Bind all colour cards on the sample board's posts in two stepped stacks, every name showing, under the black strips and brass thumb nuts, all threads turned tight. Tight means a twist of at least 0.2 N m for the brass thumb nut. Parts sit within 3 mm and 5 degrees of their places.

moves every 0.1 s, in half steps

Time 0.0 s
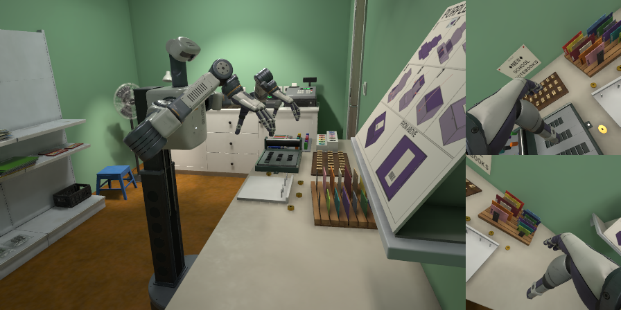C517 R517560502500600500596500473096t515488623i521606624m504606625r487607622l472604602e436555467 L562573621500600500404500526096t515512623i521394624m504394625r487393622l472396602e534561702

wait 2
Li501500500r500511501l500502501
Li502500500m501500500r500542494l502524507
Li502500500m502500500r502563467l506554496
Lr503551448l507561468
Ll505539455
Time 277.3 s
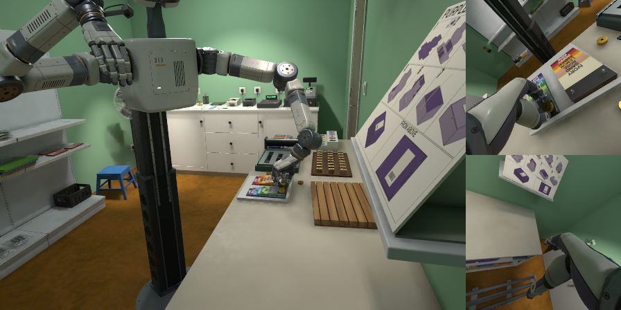C517 R431510441500600500564500423096t515488623i521606624m504606625r487607622l472604602e346507459 L548627547500600499593500464014t512468624i524435625m506442624r489457556l478458550e557522592

L501500506503590499500i499509498
L502498508503550499500t501492498i499507499m500499501
L506500509t503495499m500498501
Lt504498500i499505499l500500501
Lt505498500i500504499r500501501l501501502
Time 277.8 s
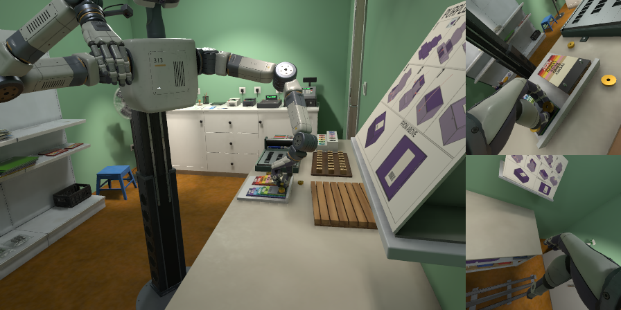C517 R431510442500600500564500423096t515488623i521606624m504606625r487607622l472604602e346507458 L548627548500600500577500436015t509468624i523436626m506440625r489457556l478458551e556522584

Lt506498500i500503499m500499500r500501503l501501503
Lt507499500r500501504l501501503
Lt505499500i500502499r500500502
Lt501500500i500501500r500500499l500500499
Lt499500500i500499500
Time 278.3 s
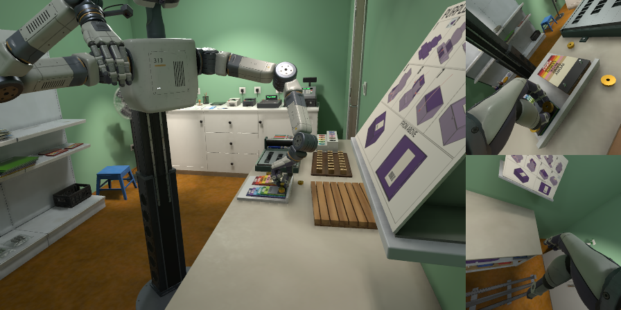C517 R431510442500600500564500423096t515488623i521606624m504606625r487607622l472604602e346507458 L548627548500600500577500436017t510469624i524435626m506440625r490458559l478459553e556522584

Lt499502500i500497500m500497500
Lt500504500i500495500m500495500r500500498
Lt504507500i500494500m500491500r500500502l501501502
Lt505506500i500498500m500491500r500501505l501501504
Lt505503500m500495500r500501504l500501503
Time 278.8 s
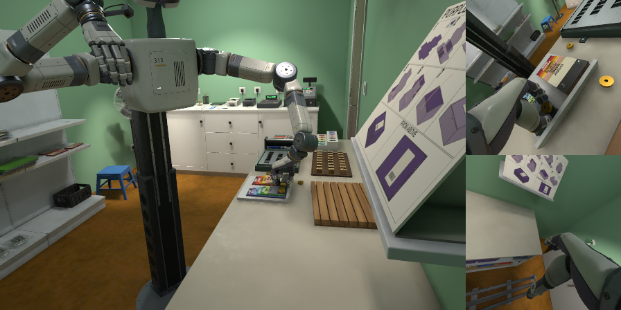C517 R431510442500600500564500423096t515488623i521606624m504606625r487607622l472604602e346507459 L549627549500600500577500437032t513476624i524429626m506429625r490459561l479460555e556522584

Lm500499500
Lm500502500r500500502l500500502
L498500499500496500500
L500498500500472500500m500501500r500500502
L500496500500444500500r500500502l501500502
L502500501500430500500r500500502
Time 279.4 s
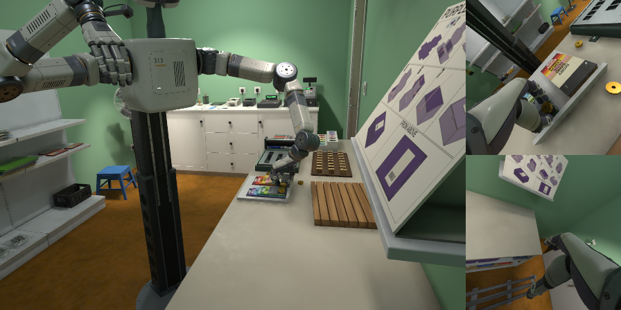C517 R431510441500600500564500423096t515488623i521606624m504606625r487607622l472604602e346507458 L549627548500600501585500447031t515476624i524430626m506431625r490459564l478461558e556522588

L502504501500432500500
L502504501500456500500r500501501l500500501
L500502500500484500500
hold
hold
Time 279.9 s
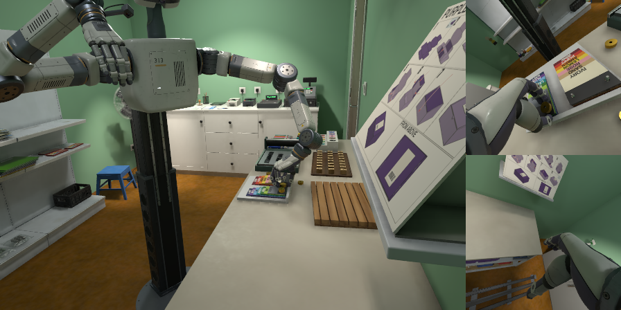C517 R431510442500600500564500423096t515488623i521606624m504606625r487607622l472604602e346507459 L549628549500600501599500483031t515476624i524430626m506431625r490460566l478461560e557523595

hold
Lt500490500i500506499m500505500
hold
Lt500496500i500505500m500505500
Lt501502500i500504500m500505500
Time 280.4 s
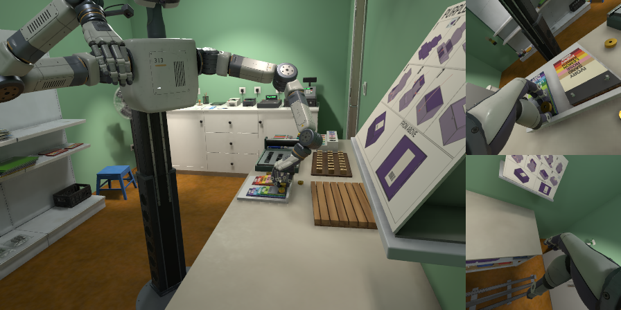C517 R431510442500600500564500423096t515488623i521606624m504606625r487607622l472604602e346507459 L549627549500600501598500483021t514471625i524435625m506435625r490460566l478461560e557523595

Lt501499500i500499500m500501500
Lt501488497i499503499m500503498r500500499l501500499
Lt502478493i499507497m500507496r500500497l501500497
L500500500t502473490i498511496m500510495
Lt502475491r500500497l501500497
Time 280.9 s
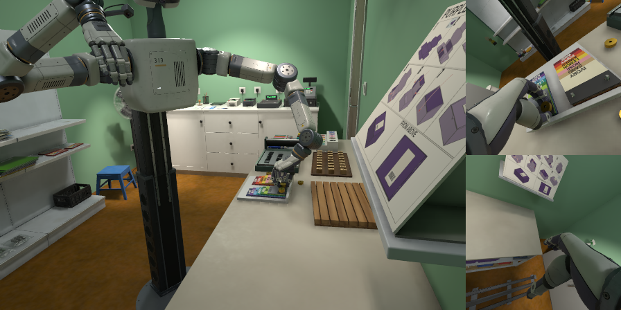C517 R432510442500600500564500423096t515488623i521606624m504606625r487607622l472604602e346507458 L549628548500600501598500483018t515469624i524436625m506437625r490460564l479461557e557523595

Lm499511496r500500497l501500498
L497498501500520500500i499511497l500500498
L497498501500556500500r500500497l500500498
L498500499500566500500m500510496l500500498
L500500500500540500500m500509496r500499497l500499498
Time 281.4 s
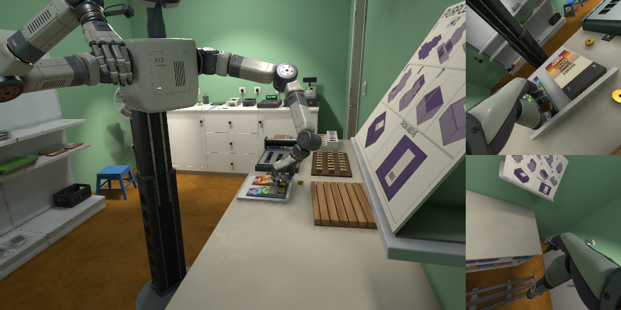C517 R431510442500600500564500423096t515488623i521606624m504606625r487607622l472604602e346507458 L549628548500600500589500455016t515468624i524436625m506438624r490460560l479461554e556523589

Lt502483495i499508498m500505498l500499498
Lt501484495r500499498l500499498
Lr500499498
Lt502481493i498509497m500506497l500499499
Lt502479492i498511496m500508496r500499499
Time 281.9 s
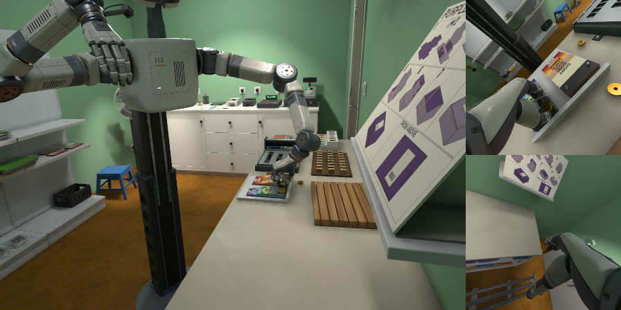C517 R431510442500600500564500423096t515488623i521606624m504606625r487607622l472604602e346507459 L549628548500600500587500451017t515468624i524436625m506438625r490459556l478459551e556523588

L499500502500506500500t503477491i498512496m500509496r499498499
L498500503500536500500
L498498503500562500500
L501498503500552500500t502477491
hold
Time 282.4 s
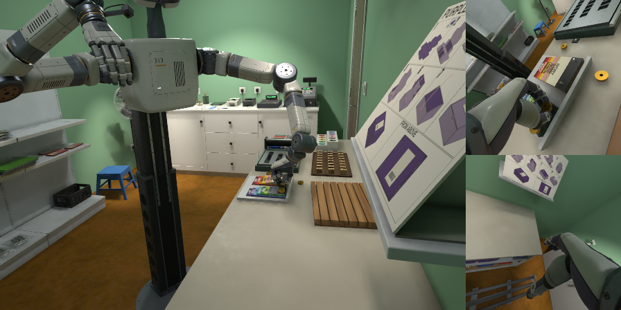C517 R431510441500600500564500423096t515488623i521606624m504606625r487607622l472604602e346507458 L548628548500600500569500427016t515468624i523436625m506438624r490457556l478458551e555522583

hold
hold
L501500503500524500500
L501498503501542498500e496500488
L501498503501536498500
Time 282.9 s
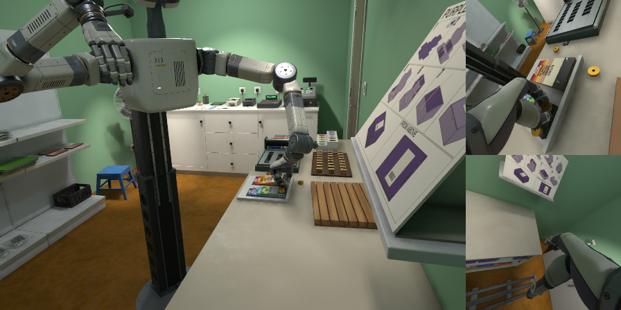C517 R431510442500600500564500423096t515488623i521606624m504606625r487607622l472604602e346507459 L548628548500600500556500417016t515468624i523436625m506438624r490457556l478458551e555522581

hold
L502498504500504500500
hold
hold
hold
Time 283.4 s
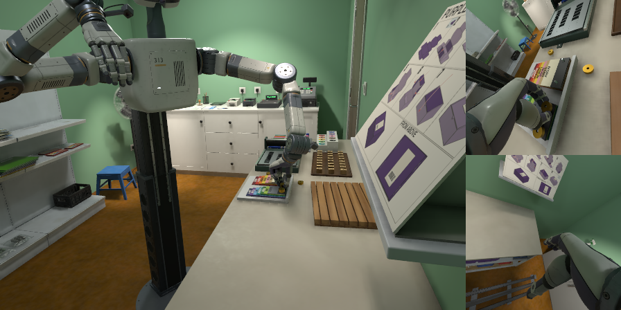C517 R431510441500600500564500423096t515488623i521606624m504606625r487607622l472604602e346507459 L548628548500600500550500414016t515468624i523436625m506438624r490457556l478458551e554523581

L501500503500524500500
L502500504500542500500e498500489
L502498504500534500500
L503498502500516500500
Lt500477492m500507497
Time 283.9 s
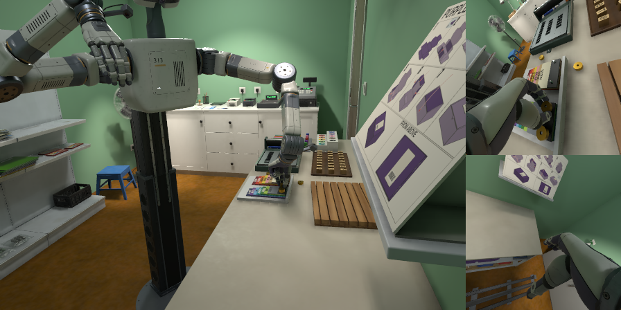C517 R431510441500600500564500423096t515488623i521606624m504606625r487607622l472604602e346507459 L548628548500600500531500405016t515468624i523436625m506439624r490457556l478458551e554522579

hold
hold
L502500501501526498500
L501500503501554498500e498504499
L503498502500568500500
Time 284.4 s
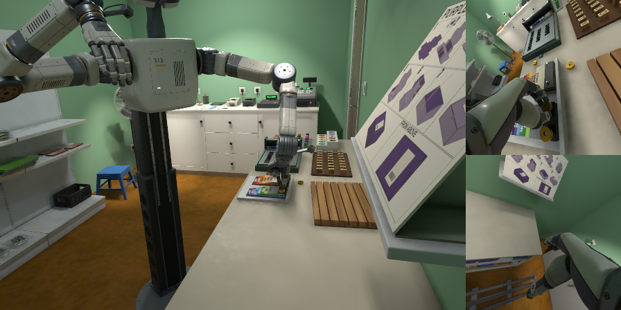C517 R431510441500600500564500423096t515488623i521606624m504606625r487607622l472604602e346507459 L548628548500600500508500400016t515468624i523436625m506439624r490457556l478458551e554522578

L503498502500566500500e501502506
L503500502500542500500
L504500500500518500500
hold
hold
Lt500483494i500510497m500505498
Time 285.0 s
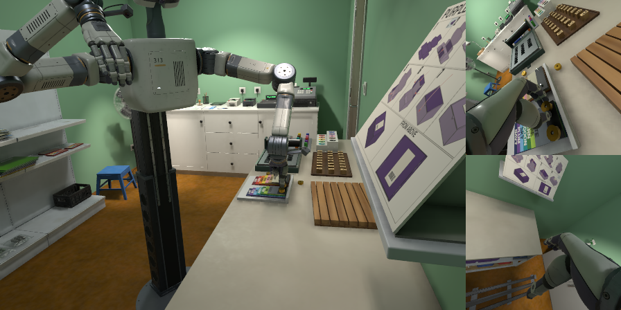C517 R431510442500600500564500423096t515488623i521606624m504606625r487607622l472604602e346507459 L548628549500600500483500401016t515468624i523435625m506439624r490457556l478458551e554523579

Lt500494498i500503499m500502499
Lt500501500i500499500m500499500
Lt500503500i499497500m500497500
Lt500504500i499495500m500495500
Lt500506500i500494500m500494500r500502504l500501504
Li501499500m500494500r500501504l500501503
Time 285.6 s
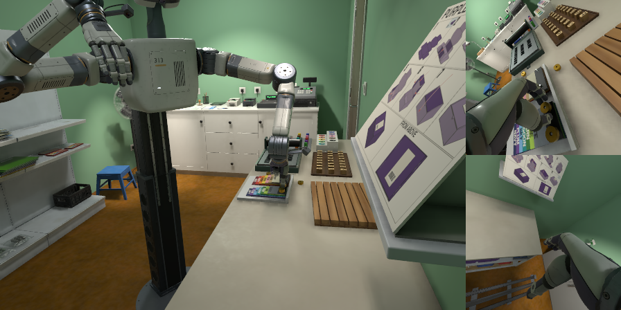C517 R431510442500600500564500423096t515488623i521606624m504606625r487607622l472604602e346507459 L549628549500600500483500401029t515475624i523429625m506433624r490459558l478459553e554523579

Lt500503500i501501500m500497501r500502507l501502506
L497498501500492500500l501500503
L500496500500456500500r500500504l500500503
L500494500500416500500r500500502l500500502
L501494498500394500500r500500502
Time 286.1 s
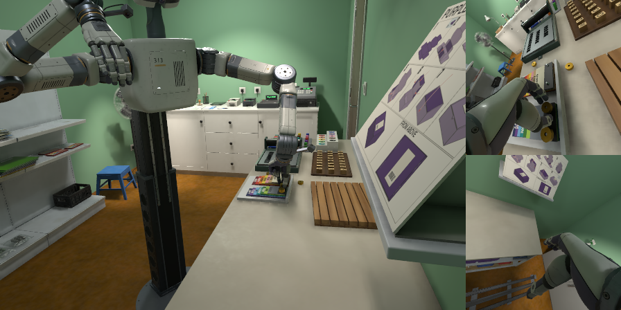C517 R431510442500600500564500423096t515488623i521606624m504606625r487607622l472604602e346507459 L548627548500600500522500402030t515476624i524431625m506431625r490460564l478460558e554524581

L500494500500390500500
L502498501500390500500r500500501l501500501
L502504501500388500500r500500501
L500508500498390499500l501501501
L500508500498396499500
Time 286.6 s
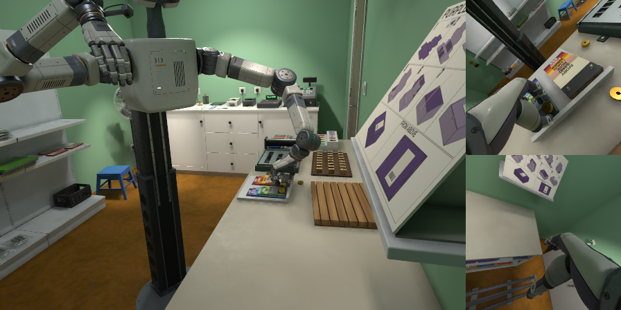C517 R431510442500600500564500423096t515488623i521606624m504606625r487607622l472604602e346507459 L549627548501600501593500464030t515476624i524431625m506431625r490460566l479461560e556528594

L502504501499434502500
L502500501499474502500
hold
L498500499
hold
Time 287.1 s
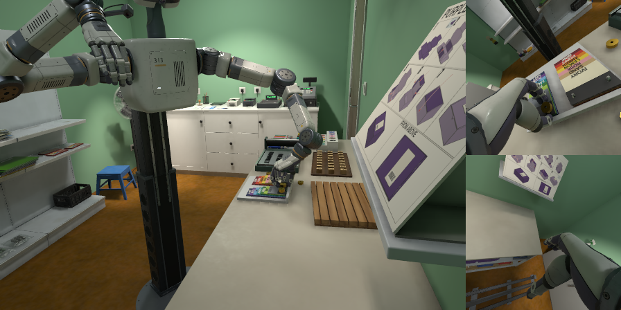C517 R431510441500600500564500423096t515488623i521606624m504606625r487607622l472604602e346507459 L549627548500600501599500484030t515476624i524431625m506431625r490460566l479461560e556529600

Lt500490500i500509500m500505500
hold
Lt500495500i500504500m500505500
Lt500502500i500499500m500505500
Lt501494498i499504499m500502499
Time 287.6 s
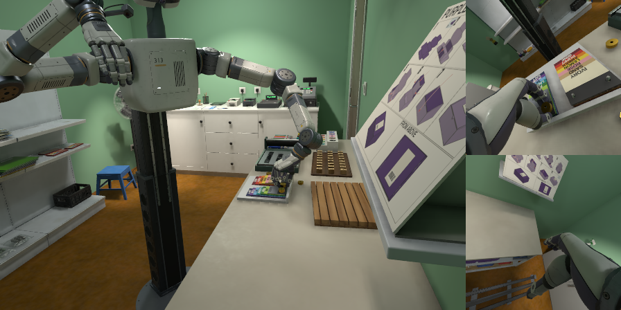C517 R431510442500600500564500423096t515488623i521606624m504606625r487607622l472604602e346507459 L549627548500600500599500483021t515472625i524435626m506437626r490460566l479461560e556529600

Lt502483495i499510497m500506497r500500497l500500498
Lt502476492i498513496m500508495l501500497
Lt502482494i499510497m500506497r500500497
Lt502483495i498511497r500500497l501499497
Lr500500497
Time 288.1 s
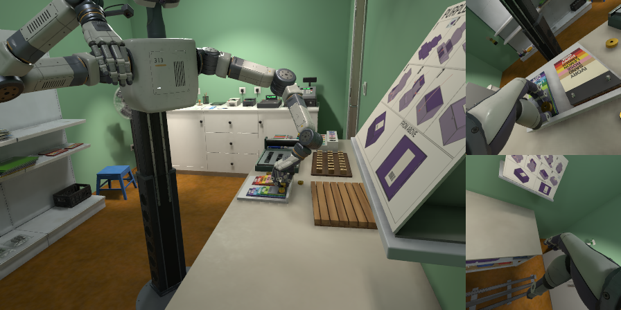C517 R431510442500600500564500423096t515488623i521606624m504606625r487607622l472604602e346507459 L549627548500600500599500483017t515469624i524436626m506438624r490460562l479461556e556529600

L500500500500522500500t502482495r500500497l500500498
L500500500500558500500t502483495r500500497l500500498e497496453
L500500500500566500500t502481494l500500498
L500500500501540498500t500479493i498513496m500506498r500499497l500499498
Lt498477491i498515495m500507497l500499498
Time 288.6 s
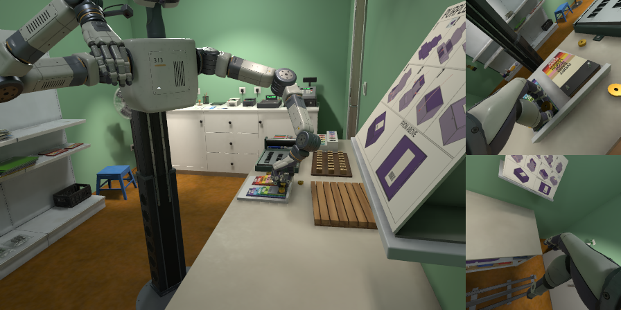C517 R431510441500600500564500423096t515488623i521606624m504606625r487607622l472604602e346507459 L549627548500600501587500451016t519468624i524435626m506439624r490460558l478460553e555528593

L501500503500502500500t497477491i498516494
Lt496477491r500499499l500499499
Lt496478492i498515495l500499499
hold
L499500502500506500500t496478491r500499499
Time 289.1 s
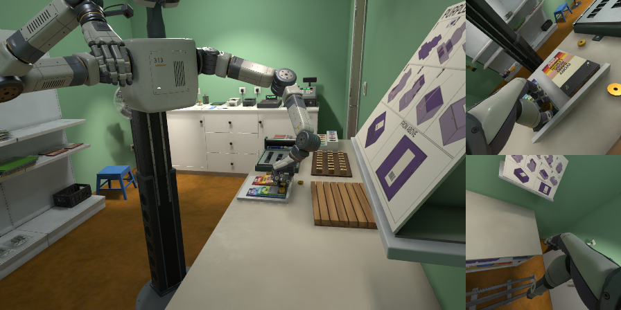C517 R431510441500600500564500423096t515488623i521606624m504606625r487607622l472604602e346507459 L549627548500600500587500450016t518468624i525436626m506439624r490459557l478459551e555528592

L499500502500536500500
L499500502500562500500t495478492m500506498r499498499
L499500502500552500500
hold
L501500503t494478491
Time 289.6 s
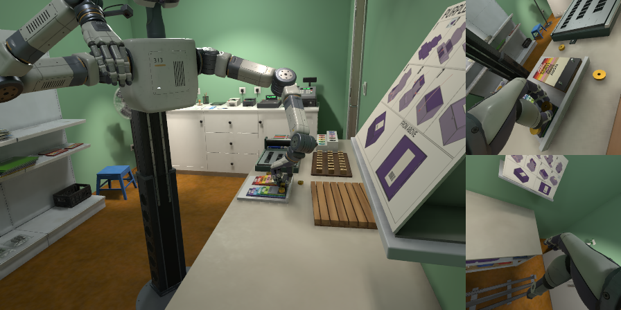C517 R431510441500600500564500423096t515488623i521606624m504606625r487607622l472604602e346507459 L549627548500600500568500426015t518468624i525436626m505440624r490457556l478458551e555528588

hold
Lt493479492m501505498
hold
hold
L501500503500524500500
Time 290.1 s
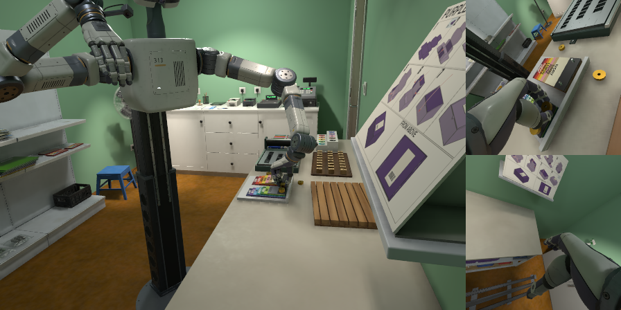C517 R431510441500600500564500423096t515488623i521606624m504606625r487607622l472604602e346507459 L549627548500600500567500426015t518468624i525437626m506439624r490457556l478458551e555528588

L501500503500544500500
L501500503500538500500t492479492i497513496
hold
L502500501
hold
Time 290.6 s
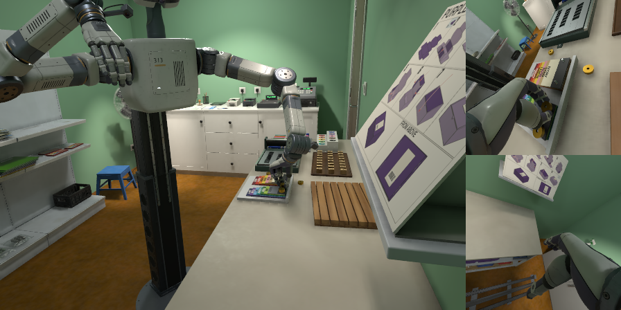C517 R431510441500600500564500423096t515488623i521606624m504606625r487607622l472604602e346507459 L548627548500600500551500414016t517468624i524436626m506439624r490457556l478458551e554527585

hold
Lt492480492i498514495m501504498
hold
L501500503500514500500
L501500503500536500500
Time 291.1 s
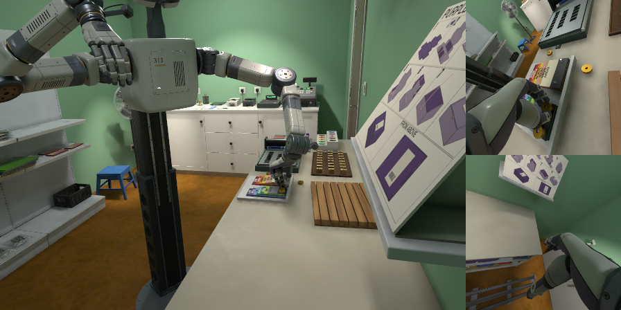C517 R431510441500600500564500423096t515488623i521606624m504606625r487607622l472604602e346507459 L549627548500600500546500411016t515469624i524437625m506439624r490457556l478458551e554527585

L501500503500540500500t493478491m501506498
L502500501501526498500
Lt494476491i497515495
hold
Lt505483494i497516494
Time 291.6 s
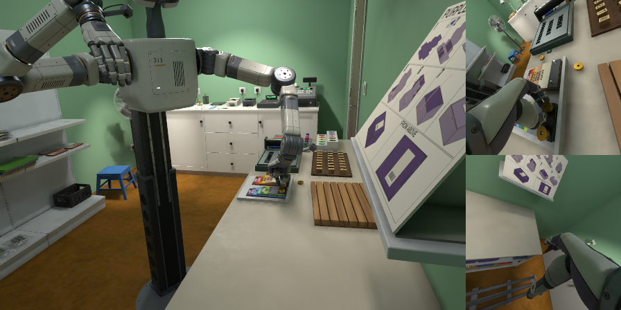C517 R431510442500600500564500423096t515488623i521606624m504606625r487607622l472604602e346507459 L548627548500600501531500405011t506464622i524437626m506440624r490457556l478458551e554526583

Lt506484495m500504499
Lt507485496i497515495m500503499
Lt505489497i498511496m500502499
Lt501496499i499504499m500501500
Lt499500500i500499500m500499500
Lt499502500i500497500m500496500
Lt500504500i500495500m501494500
L504500500t505508501i499494500m501491501r500502504l501501504
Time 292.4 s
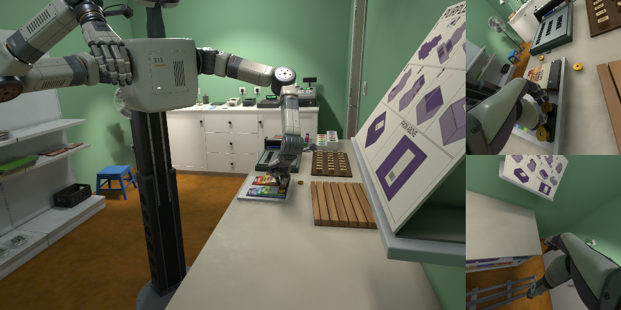C517 R431510442500600500564500423096t515488623i521606624m504606625r487607622l472604602e346507459 L549627549501600501531500405020t506469623i524432625m506435624r490457556l478458551e554526583

Lt509509501i499497500m501492501r500501503l500501503
Lt508506501m500496501r500502507l501502506
Lt504502501r500501504l500500503
Lr500500504l500500503
Lt501500500m500501500r500500502l500500502
Lt501500500r500500502
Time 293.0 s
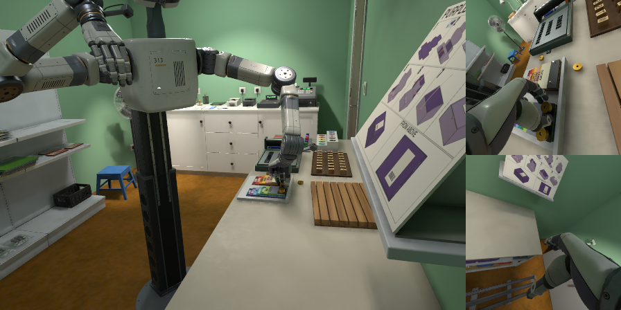C517 R431510442500600500564500423096t515488623i521606624m504606625r487607622l472604602e346507459 L549627548501600500531500405031t514476624i524430626m507430626r490459564l478460558e554526583

Lr500500502
Lr500500502l501500501
Lr500501501
Lr500501501
L500500500500494500500l500501501
L500498500500460500500
L502494501500422500500
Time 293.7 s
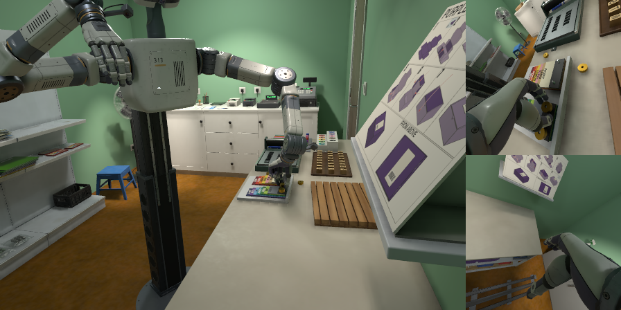C517 R431510441500600500564500423096t515488623i521606624m504606625r487607622l472604602e346507459 L548627548501600501548500412031t515476624i524430625m507431625r490460566l478461560e554527584

L502496501500402500500e508504543
L502500501497398501500
L502502501497400501500
L502504501500404500500
L500504500500438500500
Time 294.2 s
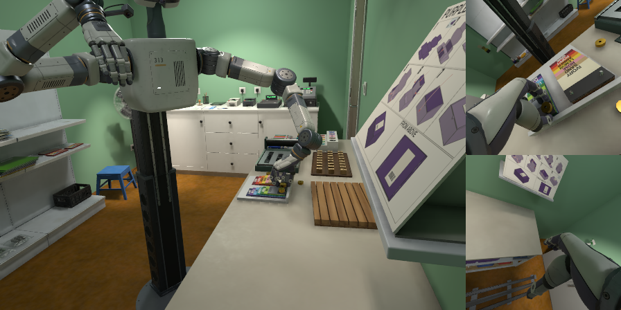C517 R431510442500600500564500423096t515488623i521606624m504606625r487607622l472604602e346507459 L549627549500600501598500479031t515476624i524430625m507431625r490460566l478461560e556528597

hold
hold
hold
L500500500500500500500t500495500i500505500m500505500
hold
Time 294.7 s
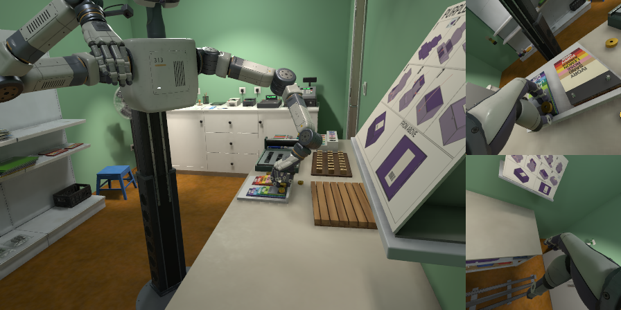C517 R431510441500600500564500423096t515488623i521606624m504606625r487607622l472604602e346507459 L549627548500600501599500483026t515474624i524433626m507433626r490460566l478461560e556528600

Lt500495500i500506500m500506500
Lt500495500i500506500m500506500
Lt500498500i500501500
Lt501491497i499505498m499504498r500500499l501499499
Lt502482494i498509497m499507496r500500497l501500497
Li499509497l501500497
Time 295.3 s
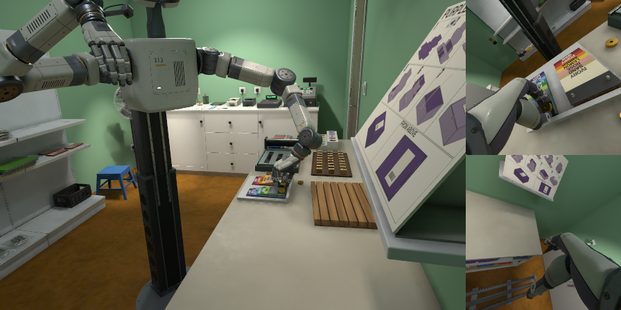C517 R431510442500600500564500423096t515488623i521606624m504606625r487607622l472604602e346507459 L549627548500600500599500483017t515469624i523436626m506438625r490460564l479461558e556528600

Lr500500497l501500497
Li499510497r500500497l501499497
L500500500500520500500t502483495m500507497
L500500500500558500500t502483494r500500497l500500498
L500500500500568500500t501482494i498510497r500499497l500500498
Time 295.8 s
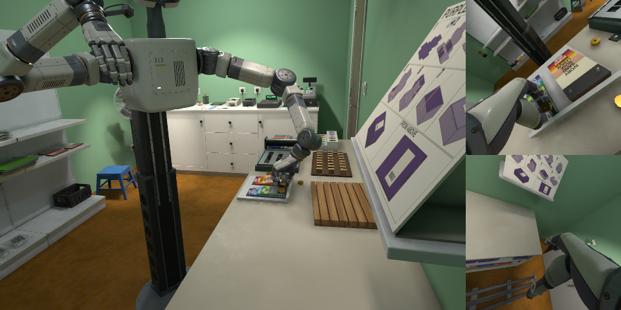C517 R431510442500600500564500423096t515488623i521606624m504606625r487607622l472604602e346507459 L549627548500600500591500460016t518469624i524436625m506439625r490460560l479460554e556529596

L500500500502540501500t499481493i498511496l500500498
Lt497479492i498513495m500508496r500499497l500499498
L501500503500502500500t495478491i498514495
Lt495478492r500499498l500499499
Ll500499499
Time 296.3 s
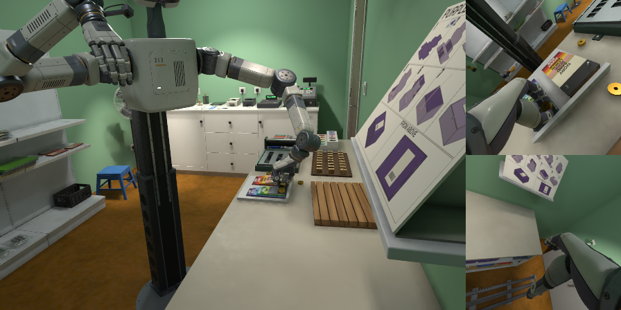C517 R431510442500600500564500423096t515488623i521606624m504606625r487607622l472604602e346507459 L549628548500600500587500450015t520468624i524436625m505440624r490459557l478459552e555529593

Lt494478492r500499499
L501498503500506500500
L500498504500536500500
L500500504500562500500t493478492r499499499
L501498503501552498500e497490467
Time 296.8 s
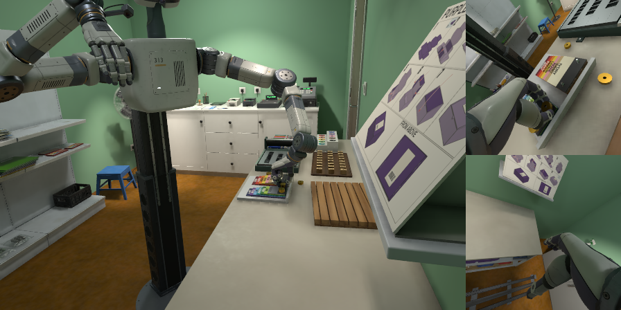C517 R431510441500600500564500423096t515488623i521606624m504606625r487607622l472604602e346507459 L549628548500600500571500430015t521468624i524437625m505439624r490458556l478459551e555528590

Lt490478492i498513496
L500500500500506500500
Lt489478491
hold
Lt488478491
hold
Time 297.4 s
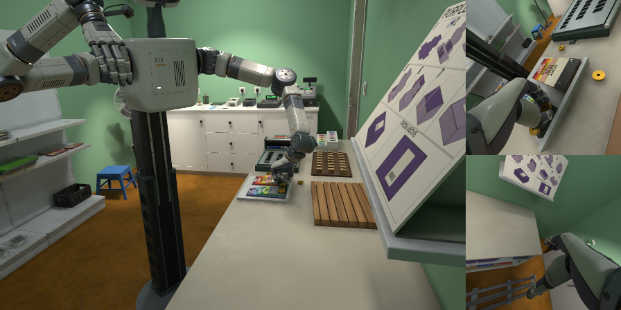C517 R431510442500600500564500423096t515488623i521606624m504606625r487607622l472604602e346507459 L549627549500600500568500426016t520468624i524437625m505439624r489457556l478459551e555527588

L498500499500514500500t487478491i498512496
L498500499500536500500
L497500498500542500500
L497500498500526500500
Lt493480491m501510496
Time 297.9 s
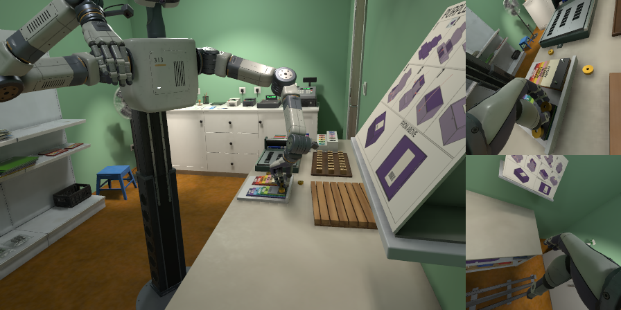C517 R431510441500600500564500423096t515488623i521606624m504606625r487607622l472604602e346507459 L549627548500600500551500414016t512468623i524436625m505438625r489457556l478459551e554527585

hold
Lt496480492
hold
hold
L500500500500524500500t497479492m500509497
